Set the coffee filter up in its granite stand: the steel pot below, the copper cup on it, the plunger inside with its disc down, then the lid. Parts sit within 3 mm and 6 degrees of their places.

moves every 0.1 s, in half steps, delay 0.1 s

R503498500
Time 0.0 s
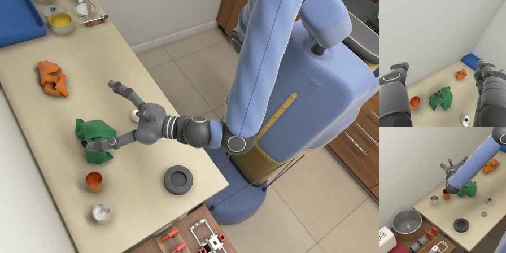C557 R475673363409530528522477595152t500408677i515590678m485590678e567563404

B496499500
B485497500
B470493500
B458490500
B450489500
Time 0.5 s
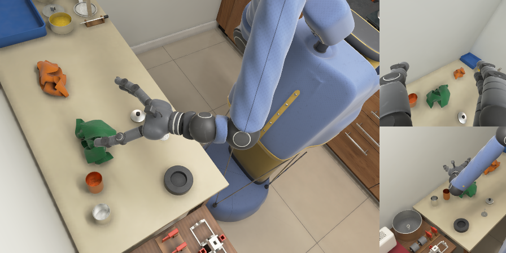C557 R481674369409530529522476595152t500408677i515590678m485590678e572563409

B446488500
B447488500
B453490500
B463492499
B476495499
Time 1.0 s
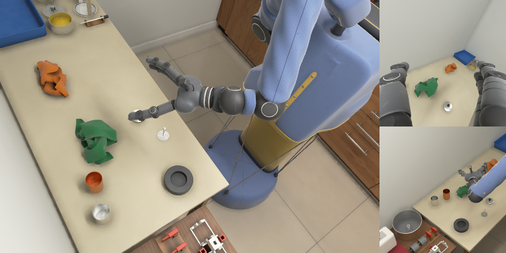C557 R500673391409530528522477595152t500408677i515590678m485590678e591563430

hold
hold
hold
R504496501
hold
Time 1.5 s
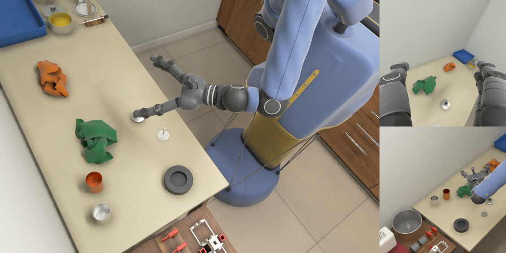C557 R502674393409531529522476595152t500408677i515590678m485590678e595563434

hold
hold
hold
R497512485502492497500t500505500i500495500m500495500
R492528471503482492500t500512500i500488500m500488500
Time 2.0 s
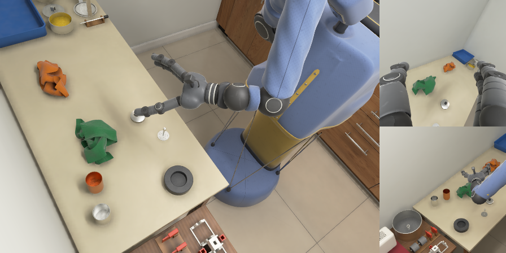C557 R502674393409531528521476595152t500408677i515590678m485590678e595563434

R485542460503474490500t500511500i500489500m500489500
R480550454503470487500t500510499i500490499m500490499
R480550451504468485500t500507499i500490499m500490499
R480550451505466484500t500506500i500489500m500489500e410512536
R480548454505464484500t500506500i500488500m500488500e385520552
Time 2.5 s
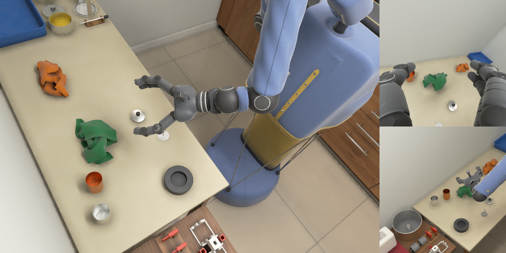C557 R497687381409541506494471595125t500425676i515572678m485572678e583565437

R481546457504464485500t500507500i500488500m500488500e385524555
R481544457504466485500t500508500i500488500m500488500e372534565
R482542455504466485500t500508500i500490500m500490500e371542569
R478544457504464485500t500508500i500495500m500495500
R479542458504464485500t500509500i500497500m500497500
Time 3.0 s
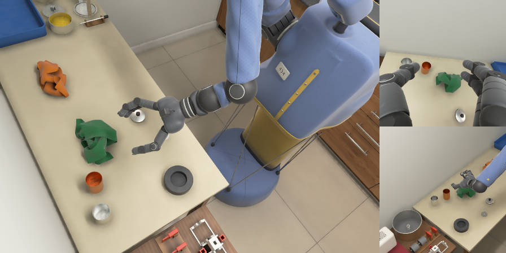C557 R491701368418554481460469586097t500435677i515555678m485555678e553572452

R482544458504464485500t500509500i500498500m500498500
R482542458504466485500t500503500i500493500m500493500
R479542458505466484500i500499500m500499500e390572579
R478544457505464484500t500501500i500498500m500498500e367604591
R477544459502464484500t500503500i500502500m500502500e370622591
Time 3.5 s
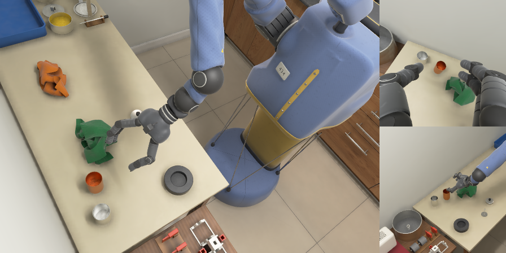C557 R486714355436566461431473567085t500443677i515551678m485551678e528585469

R477544459502466484500i500502500m500502500e383630581
R478544457504466485500e398632565
R478546454505464484500e422616548
R478546454504464482500
R479546453502466484500
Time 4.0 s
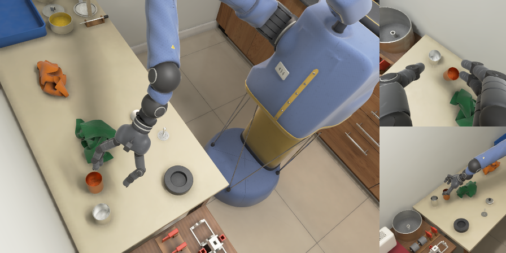C557 R479727343461576448410482540084t500446677i515552678m485552678e501615485

R477548451504466485500
R476550450504466485500
R474552446502466484500
R475554447504466485500
R479548453504472488500
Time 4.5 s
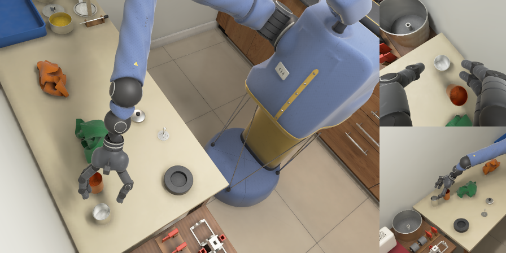C557 R473742329490583444401495509084t500446677i515552678m485552678e494631480

R484538462502482491500
R493518479500492497500
R499502494
hold
R504498501500500500500
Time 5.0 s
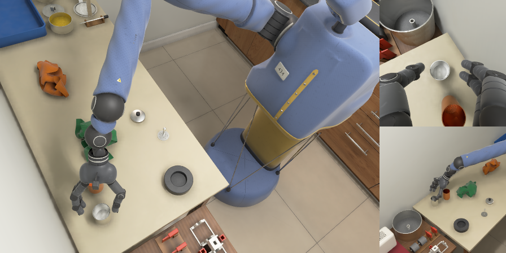C557 R470749322501584445400500497084t500446677i515552678m485552678e493639471

hold
R503502500t500504500i500496500m500496500
R504514501t500505500i500495500m500495500
R507530501t500505500i500495500m500495500
R508542499t500505500i500495500m500495500
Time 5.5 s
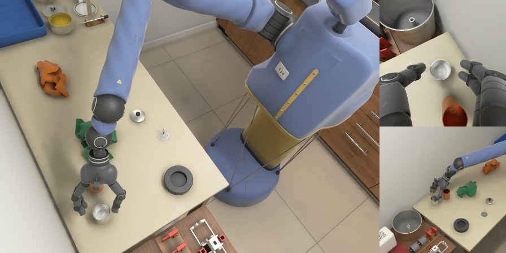C557 R470752322501584445400500497077t500449677i515549678m485549678e493640471

R510544497t500505500i500495500m500495500
R508536499t500505500i500495500m500495500
R507524501t500505500i500495500m500495500
R507508501t500505500i500495500m500495500
Rt500505500i500495500m500495500
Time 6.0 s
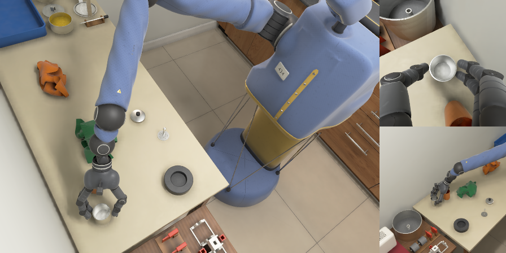C557 R472762322501584445400500497063t500457677i515542678m485542678e492646469

R503498500t500505500i500495500m500495500
Rt500505500i500495500m500495500
Rt500505500i500495500m500495500
Rt500501500i500499500m500495500
Rt500503499i500498499m500498499
Rt500506498i500496499m500497499
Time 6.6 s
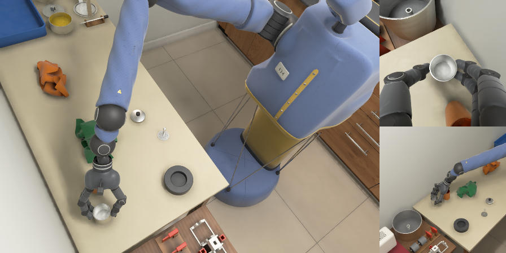C557 R472762322501584445400500497052t500462677i515537678m485536678e491647469

Rt500510498i500494499m500495499
Rt500509498
Ri500494499m500494499
Rm500493499
R503494500i500493499
hold
R504494501
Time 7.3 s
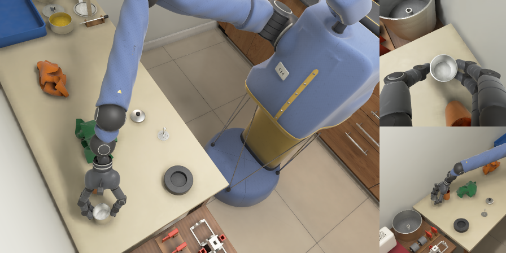C557 R472762322501584445400500497051t500463676i515536678m485536678e492646469

hold
hold
hold
R503480500e502492497
R506458499e506478502
R516436505500504500500e507468513
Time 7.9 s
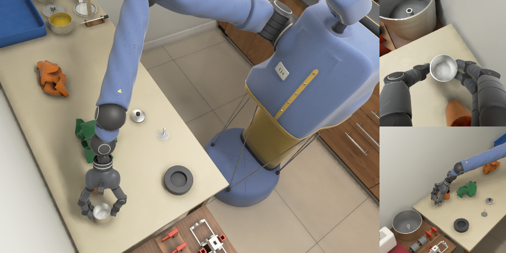C557 R472761322501584445400500497050t500463676i515536678m485536678e492645470

R533430516500510500500e507462523
R556436529500514500500
R576452542500518500500
R588470547500518500500
R592484547501518498500
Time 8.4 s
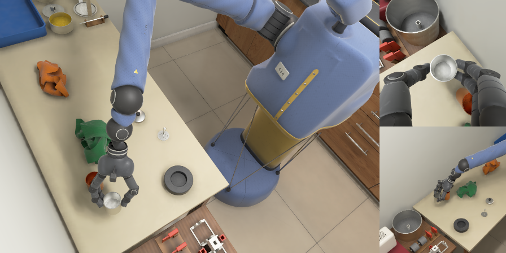C557 R483745329495583445400500508050t500463676i515536678m485536678e494633478

R594500549501518498500e505480519
R594506549501520498500
R596510550503520500500
R594512549502518501500
R595512547500518500500e511484483
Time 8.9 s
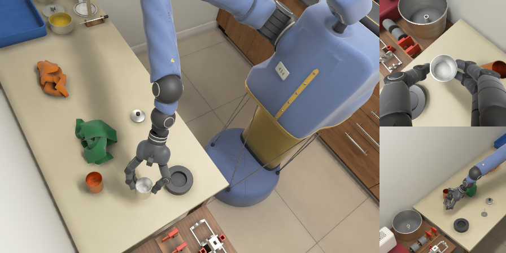C557 R506744341486583446403500525050t500463676i515536678m485536678e496627484

R595512547501518498500e514478473
R592512547503518500500e516480464
R585512544503516500500e517482460
R571510536501510498500e517482465
R553506526500506500500e513486474
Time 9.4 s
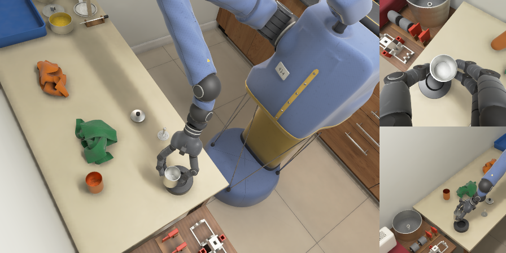C557 R533749356476583450410500543050t500463676i515536678m485536678e500621476

R530504516e506496487
R511500506503502500500e498504496
Re496506502
hold
hold
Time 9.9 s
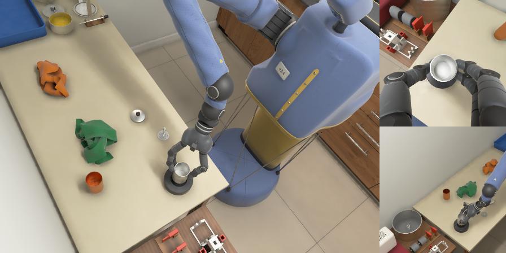C557 R539750360475584451411500546050t500463676i515536678m485536678e502619471

hold
R504498498
R505498497
hold
hold
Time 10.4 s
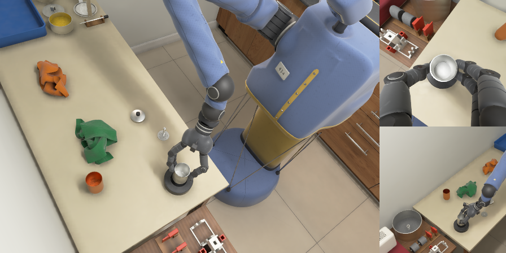C557 R540750360475584451411500546050t500463676i515536678m485536678e502618471

hold
R502510501
R502522501501500498500
R502522501
R503518500
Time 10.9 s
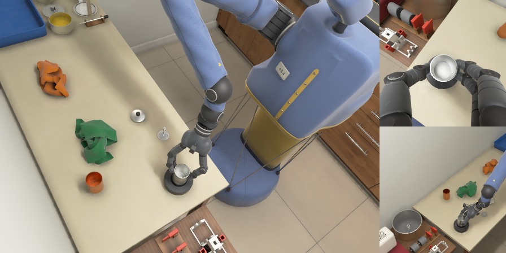C557 R539754360476584452411500546050t500463676i515536678m485536678e501621470

R504516501
R504516501
R503516500
R503514500e494512498
R503508500
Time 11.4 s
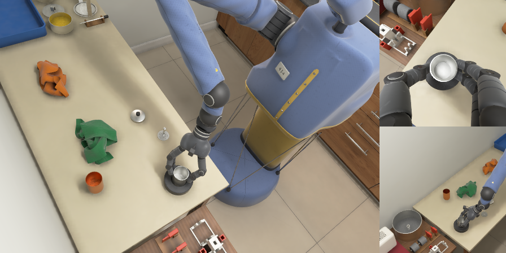C557 R540759360476584452411500546050t500463676i515536678m485536678e500625468

hold
hold
R502498501t500504499i500497499m500497499
Rt500501500i500499500m500499500
R503498500t500499500i500502500m500502500
R503496500i500501500m500501500
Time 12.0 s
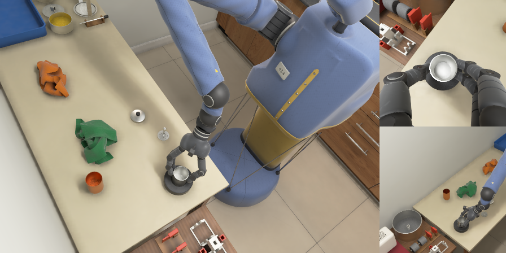C557 R540759360476584452411500546052t500462677i515537678m485537678e500625468

R503484500t500498500i500502500m500502500
R501468498t500497500i500503500m500503500
R494446498t500487500i500511500m500511500
R481434495500502500500t500486500i500513500m500513500e510462539
R451442492500508500500t500490500
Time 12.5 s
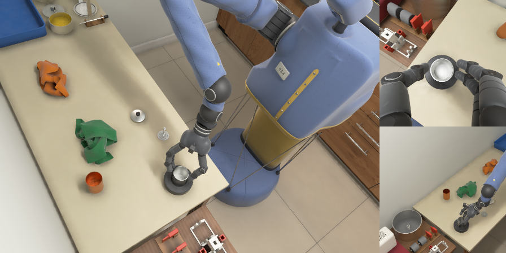C557 R538751360475584452411500546067t500454677i515544678m485544678e501621471

R420456488500512500500
R400474485500512500500
R396488484502512501500e488512529
R397496485502514501500e490514515
R401498483500516500500e489520511
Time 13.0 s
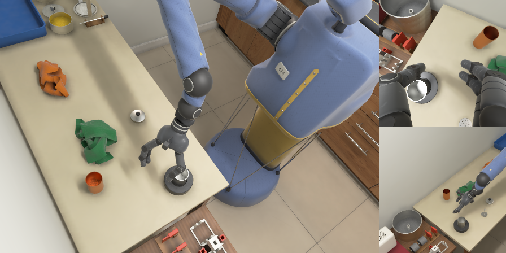C557 R513743356471585455417500555081t500448677i515551678m485551678e500618481

R400502485499516502500e487524507
R397504485499514502500e488524503
R397506485500514503500
R400506485500514503500
R404506486499514502500
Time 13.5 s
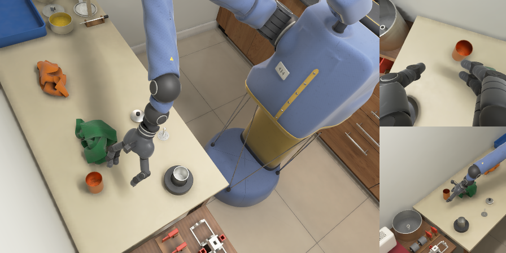C557 R484744352465585460425500566081t500448677i515551678m485551678e497623483

R409504487499512502500
R425504489500508503500
R445502492500506503500
R472500496e490524500
hold
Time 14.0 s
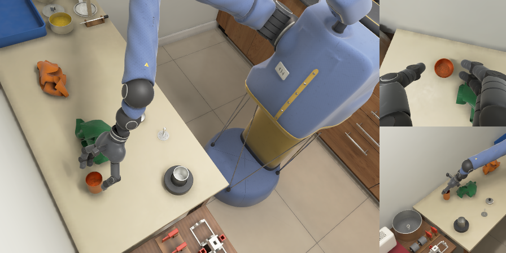C557 R463746349462585463431500572081t500448677i515551678m485551678e495629480

R503496500
hold
R504496498500500500500
hold
R503506500t500505500i500495500m500495500
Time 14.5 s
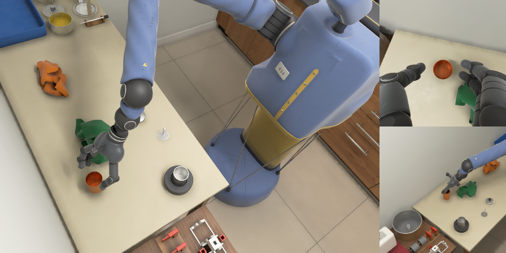C557 R463746349461584463431500572081t500448677i515551678m485551678e495630481

R503522500
R502538497t500505500i500495500m500495500
R502546497t500501500i500499500m500499500
R503542500t500503500i500497500m500497500
R502528501t500503500i500497500m500497500
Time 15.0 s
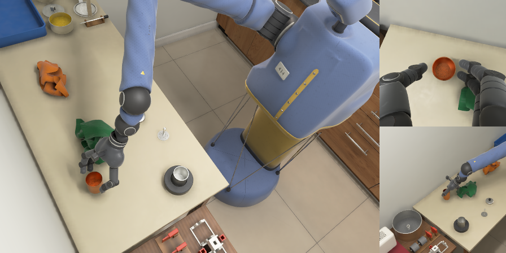C557 R462755349461585463431500572072t500452677i515547678m485547678e493635479

R503516500t500505500i500495500m500495500
R503504500t500505500i500495500m500495500
R503498500t500505500i500495500m500495500
Rt500505500i500495500m500495500
Rt500505500i500495500m500495500
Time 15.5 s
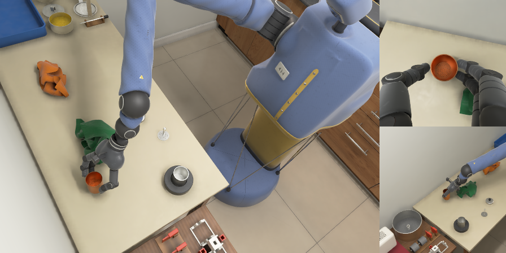C557 R463759349461584463431500572059t500459677i515540678m485540678e492638478

Rt500505500i500495500m500495500
Rt500505500i500495500m500495500
Rt500502500i500499500m500499500
Rt500505498i500497499m500497499
Rt500508498i500494499m500495499
Rt500508498m500494499
Rt500508499i500493499m500493499
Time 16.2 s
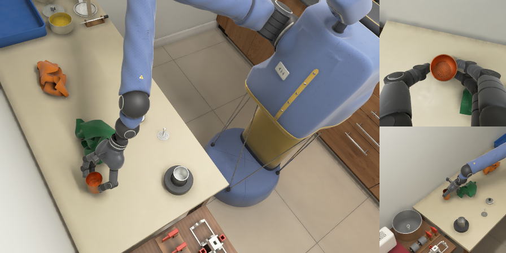C557 R462759349461584463431500572051t500463677i515537678m485537678e492638478

hold
R502496501
Rt500509498
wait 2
R503480500
R509462502
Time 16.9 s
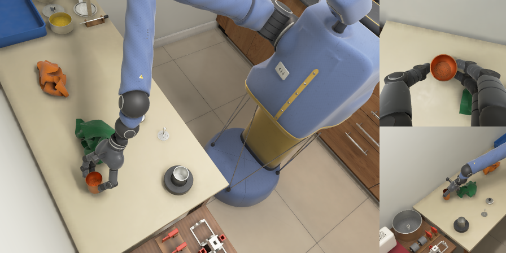C557 R462759349461584463431500572051t500463677i515537678m485536678e492638479

R532452508500498500500
R556452513500494500500e509468517
R575454518500492500500
R588458521500490500500
R594464523500490500500
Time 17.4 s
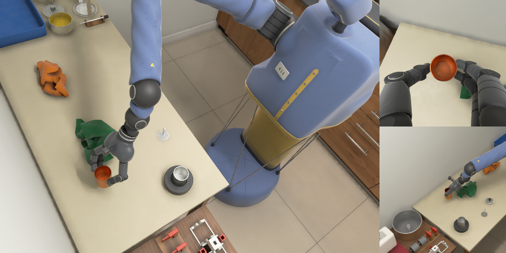C557 R473748352463584461428500570051t500463677i515537678m485536678e494630483

R593470525501488498500e510474520
R595470524501488498500e512472517
R598470524501488498500e510474516
R597470523501488498500e510476513
R595472524501488498500e510476513
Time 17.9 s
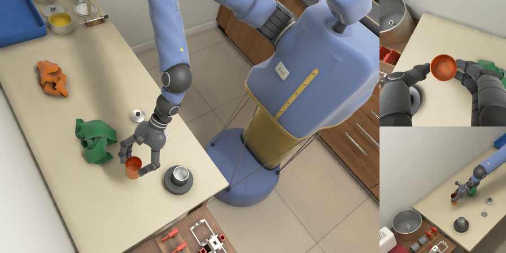C557 R498740359467584457421500562051t500463677i515537678m485536678e498621489

R595472524501488498500e513476510
R597472523501486498500e514476508
R597470523500488500500e515474504
R595472524500488500500e516474500
R594478523501488498500e517474495
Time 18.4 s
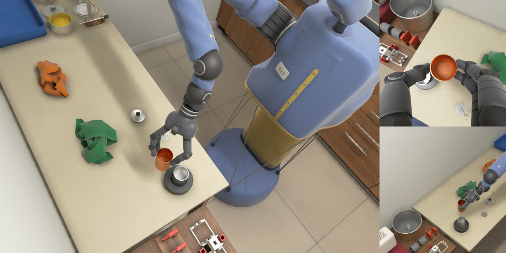C557 R522733365471584454415500553051t500463677i515537678m485536678e502612490

R588490521501490498500
R569506516501494498500
R545518510501496498500
R523516506
R509504502
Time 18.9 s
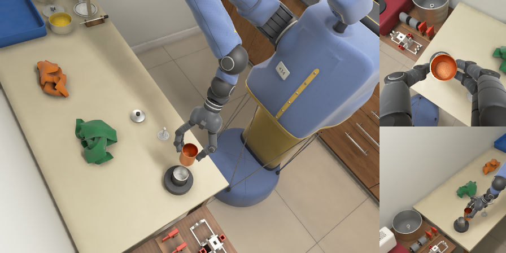C557 R544732371475584452411500546051t500463677i515537678m485536678e506607485

hold
hold
R495498483
R486502466
R481506457e496514479
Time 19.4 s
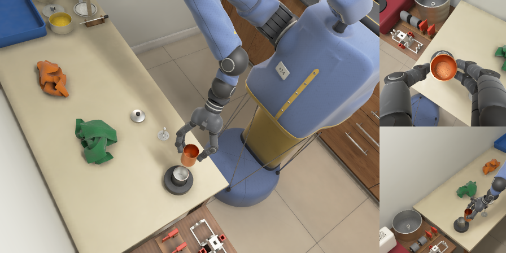C557 R544733370476584452411501546051t500463677i515537678m485536678e505608484

R482508455
R488512467
R494516482
R501518493500500500500
R504518498
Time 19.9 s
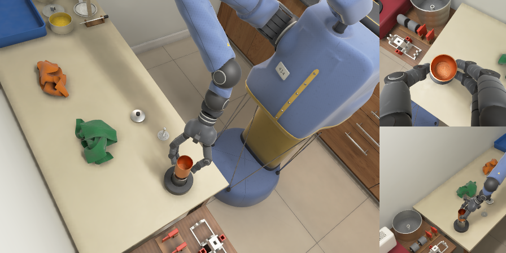C557 R540737361476585453411501546051t500463677i515537678m485536678e504612478

R503518500
R503514500
R503508500
hold
hold
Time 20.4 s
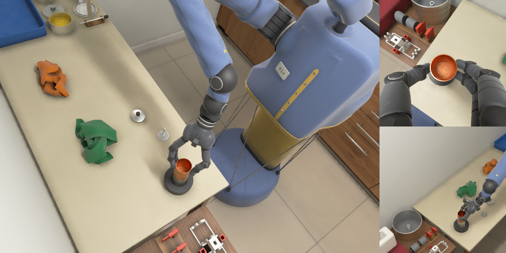C557 R540741361476585453411501546051t500463677i515537678m485536678e503615476

R503498500t500504499i500497499m500497499
Rt500499500i500499500m500499500
Rt500498500i500502500m500502500
R503494500t500498500i500503500m500503500
R503484500t500497500i500504500m500504500
R503472500t500492500i500508500m500508500
R503454502500500503500i500506500e511472521
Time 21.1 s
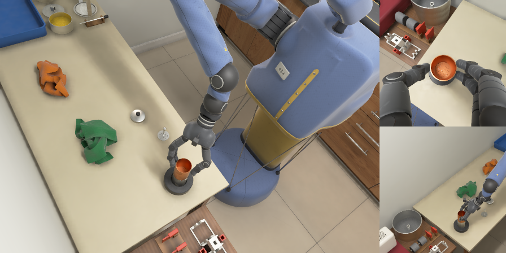C557 R540740361476585453411501546057t500460677i515540678m485539678e503615477

R500438510503498502500e516462535
R490444538505494504500e509470563
R478460567508490506500t500505500i500496500m500495500e500482587
R472486585512488507500t500512500i500488500m500488500e493498589
R471508589512488507500t500512500i500488500m500488500e488510583
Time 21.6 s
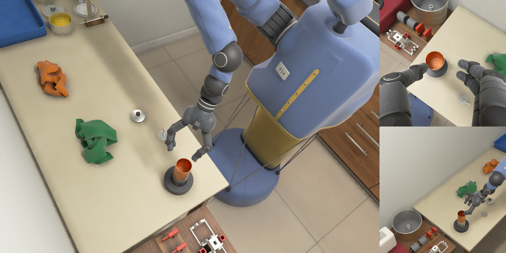C557 R536727372475586455409495540065t500456677i515543678m485543678e506606490

R472522587514488508500t500511500i500488500m500489500e486518576
R473528586514486508500t500504499i500497499m500497499e487522574
R477536584514486508500t500503500i500497500m500497500
R477542581514488508500t500503500i500498500m500498500
R478552569514490508500t500505499i500496499m500496499
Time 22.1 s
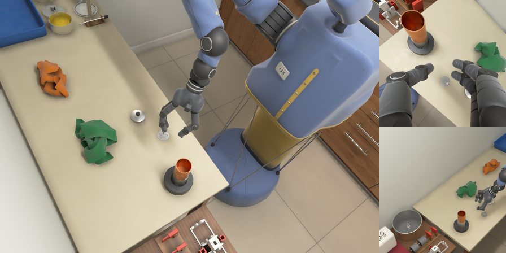C557 R528735396474589462405484527041t500468677i515532678m485532678e503610511

R483558558512490507500t500501500i500499500m500499500e482538529
R492556537509492505500t500499500m500499500e483534512
R496546518505496504500e484530498
R501526506503498502500e489520494
R504506501
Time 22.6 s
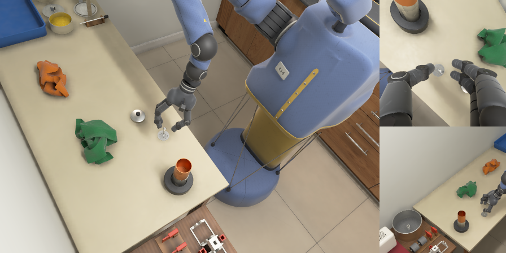C557 R524750407473590467404478519038t500469676i515530678m485530678e499619516

hold
hold
R500518503t500504500i500496500m500496500
R497536508t500505500i500495500e477552510
R497536508i500495500m500496500e477554513
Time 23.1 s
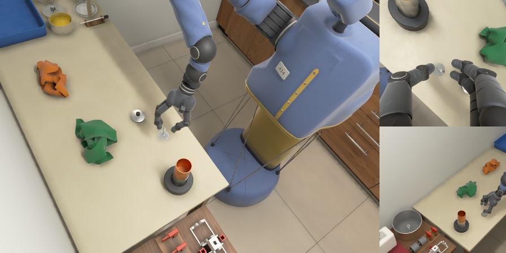C557 R524753408472590467404478518034t500471676i515528678m485528678e498621515

R498526506t500505500i500495500m500496500
R500512503t500504500i500495500m500496500
Rt500504500i500495500m500496500
Rt500504500i500495500m500496500
Rt500504500i500495500m500496500
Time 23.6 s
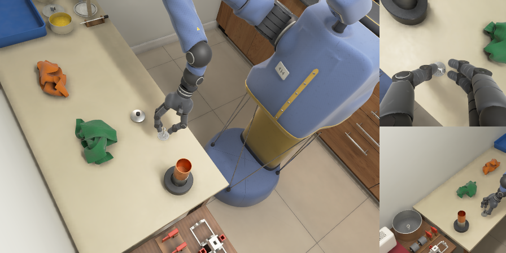C557 R523758409473590467404478518021t500478676i515521678m485522678e494629516

Rt500504500i500495500m500496500
R503498500t500504500i500495500m500496500
Rt500504500i500495500m500496500
Rt500504500i500495500m500496500
Rt500504500i500495500m500496500
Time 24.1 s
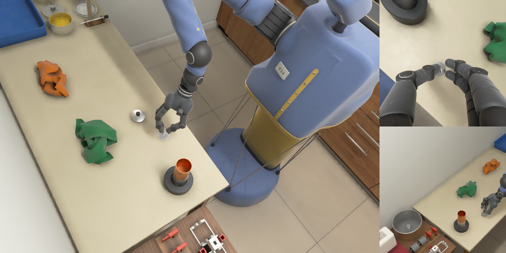C557 R523758409473590467404478518008t500484676i515514678m485516678e494629516

Rt500504500i500495500m500496500
Rt500502500i500495500m500500501
Rt500502499i500499499m500498499
R503494500t500504498i500499498m500496498
R503480500
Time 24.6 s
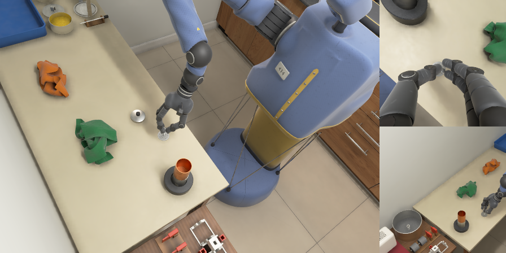C557 R523758409473590467404478518002t500487676i515508678m485514678e494629516

R503460500t500505498i500498499m500495498
R502438497500498500500t500504499i500498500
R505420494500496500500e526456535
R507406488500494500500e532446533
R510398480500494500500
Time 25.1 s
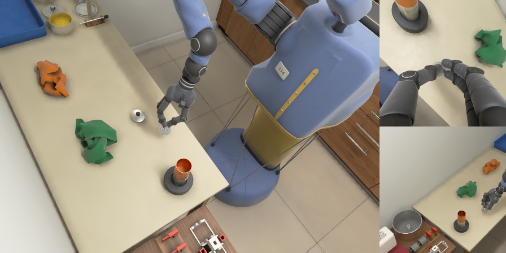C557 R523743408473590466404478517000t500488676i515506676m485514678e498621521

R512400471500494500500
R517406460502494501500e528452497
R524420440502492501500e526450467
R531436425500492500500e521458448
R535460413500492500500e513468426
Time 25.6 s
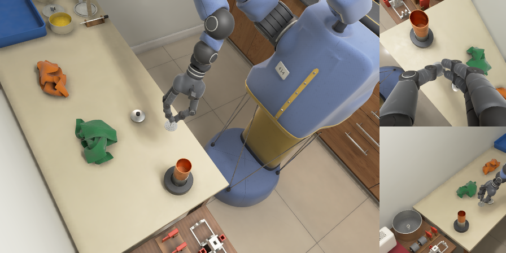C557 R527719397475590465403477510000t500488676i515506676m485514678e507606520

R539482409500494500500e507480411
R537494407500494500500e506488408
R537494412498494499500e506494415
R533494429498496499500e505498432
R526496447497496500500e504500450
